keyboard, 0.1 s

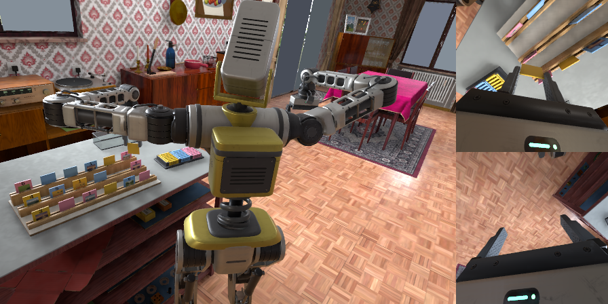R 352 414 1164, 0 100 0, -98 0 -19, 110. L -335 532 1070, 3 100 0, -100 3 6, 47. Base. Camera 684, 5 44 89, 99 -10 0

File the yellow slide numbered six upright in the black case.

L> d3 r1 w5 e4 x5
